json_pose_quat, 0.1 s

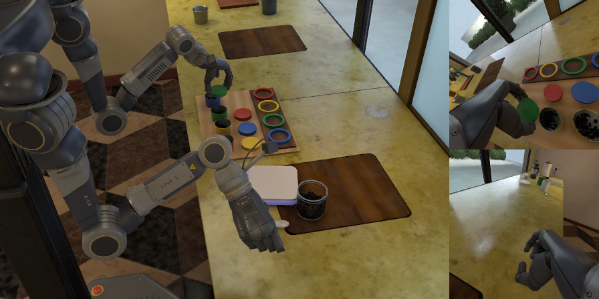R 502 -297 98, 41 5 -91, 9 -100 -1, 12, tips 17 28 106, 18 66 108, 6 43 75, -10 40 66, -21 39 59. L 460 334 97, 0 0 -100, -83 -56 0, 51, tips 15 -12 124, 24 -77 126, 6 -78 125, -10 -42 56, -22 -42 51. Base. Camera 332 -929 887, 8 77 -63, 99 -14 -5
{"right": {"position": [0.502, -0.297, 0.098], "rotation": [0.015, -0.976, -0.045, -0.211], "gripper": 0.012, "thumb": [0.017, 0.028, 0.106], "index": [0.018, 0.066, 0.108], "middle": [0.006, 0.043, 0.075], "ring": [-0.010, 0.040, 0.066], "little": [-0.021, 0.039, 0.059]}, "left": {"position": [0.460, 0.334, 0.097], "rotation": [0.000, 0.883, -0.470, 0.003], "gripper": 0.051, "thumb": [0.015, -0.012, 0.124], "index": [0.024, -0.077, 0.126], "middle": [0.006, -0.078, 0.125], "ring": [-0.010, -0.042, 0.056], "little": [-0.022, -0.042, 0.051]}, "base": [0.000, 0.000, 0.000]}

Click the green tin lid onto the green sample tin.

{"right": {"position": [0.501, -0.297, 0.098], "rotation": [0.015, -0.976, -0.045, -0.212], "index": [0.018, 0.065, 0.108]}, "left": {"position": [0.459, 0.332, 0.096], "rotation": [0.000, 0.883, -0.469, 0.003], "gripper": 0.036, "thumb": [0.015, -0.026, 0.123], "index": [0.023, -0.070, 0.125], "middle": [0.006, -0.071, 0.123], "ring": [-0.011, -0.042, 0.056]}}
